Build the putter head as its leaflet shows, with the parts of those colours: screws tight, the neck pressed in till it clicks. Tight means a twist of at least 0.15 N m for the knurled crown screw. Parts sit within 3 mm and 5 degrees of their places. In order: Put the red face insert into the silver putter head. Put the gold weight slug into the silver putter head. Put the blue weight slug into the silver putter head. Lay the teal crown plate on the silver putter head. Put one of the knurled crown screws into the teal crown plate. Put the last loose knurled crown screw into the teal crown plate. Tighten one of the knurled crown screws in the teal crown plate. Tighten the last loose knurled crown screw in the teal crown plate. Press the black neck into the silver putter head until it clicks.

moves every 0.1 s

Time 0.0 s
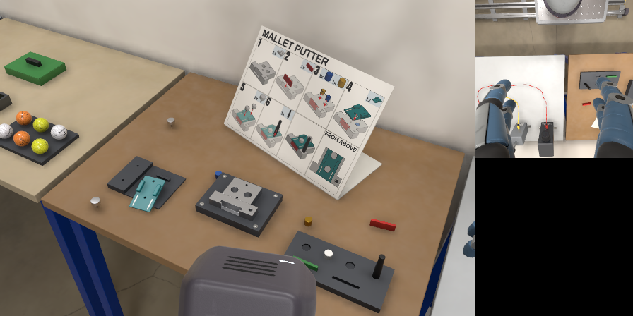C543 R596626336499600500412499548126t518426647i518574647m482574647r482426647e539566262

hold
B500502500
B500508500
B500517500
B500525500
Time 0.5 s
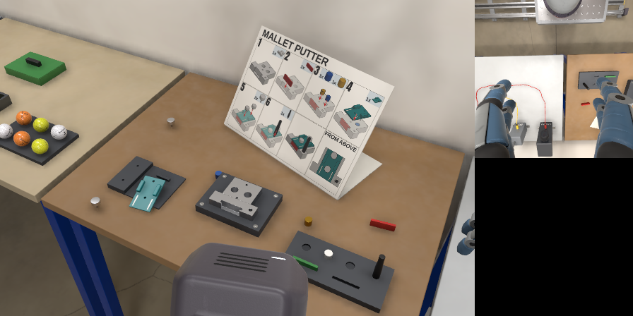C543 R593626338499600500412499548126t518426647i518574647m482574647r482426647e537566263

B500533500
B500541500
B500548500
B500554500
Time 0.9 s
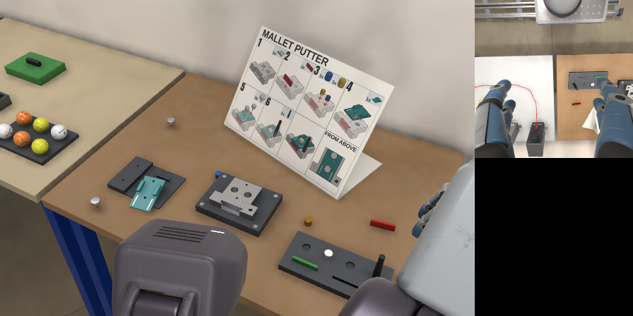C543 R579626346499600500412499548126t518426647i518574647m482574647r482426647e522566271

B500560500
B500565501
B500568501
B500571500
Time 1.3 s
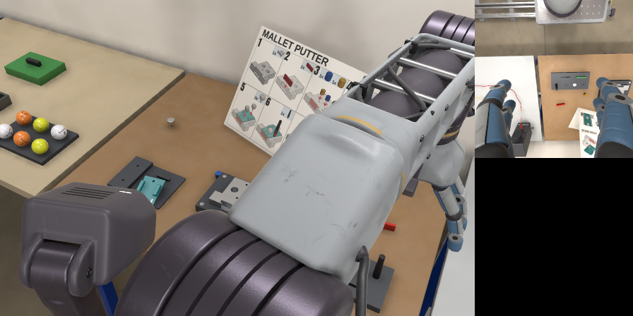C543 R559626357499600500412499547126t518426647i518574647m482574647r482426647e499566283

B500573500
B500574500
B501574500
B501573500
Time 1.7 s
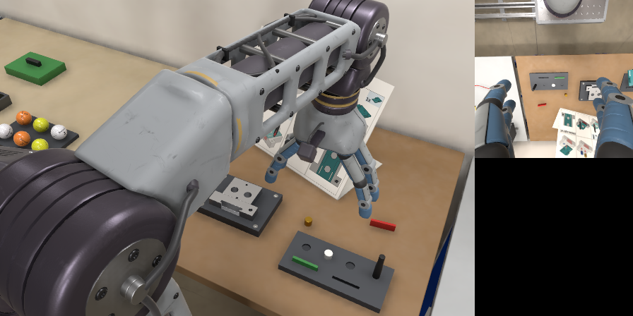C543 R529626373499600500412499547126t518426647i518574647m482574647r482426647e472566298

B500571500
B500568500
B500564500
B500559501
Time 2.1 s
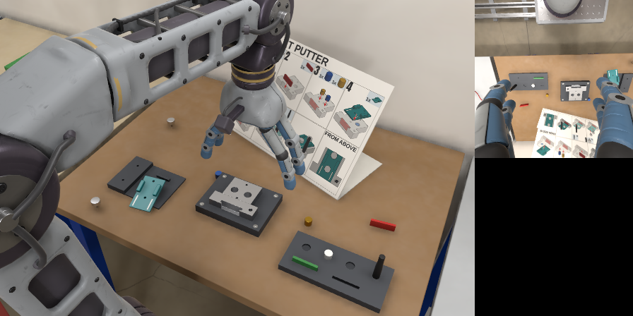C543 R503626387499600500412499547126t518426647i518574647m482574647r482426647e447566312

B500554501
B500548500
B500541500
B500533500
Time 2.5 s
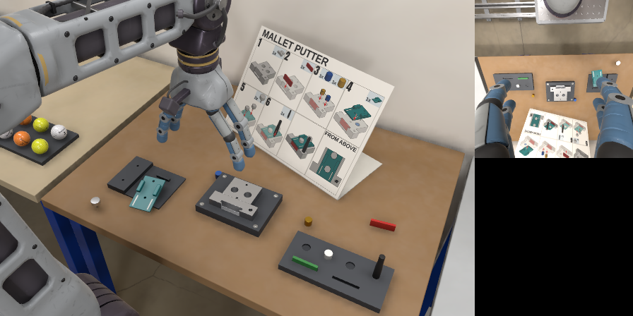C543 R485626397499600500412499547126t518426647i518574647m482574647r482426647e429566322

B500525500
B500516500
B500508500
hold
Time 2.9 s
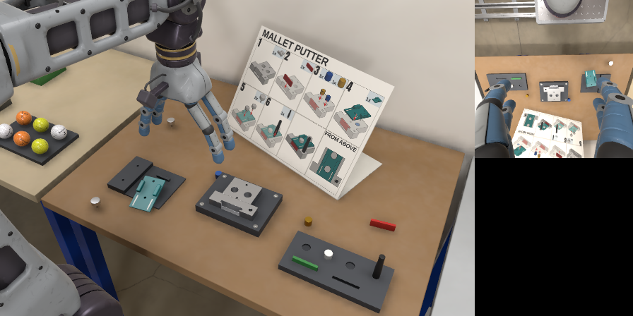C543 R478626400499600500412499547126t518426647i518574647m482574647r482426647e422566325

hold
R509505502500503500500t500501500
R519510504500507500500t500504500i500496500m500496500r500504500
R531517506500512500500t500507500i500493500m500493500r500507500
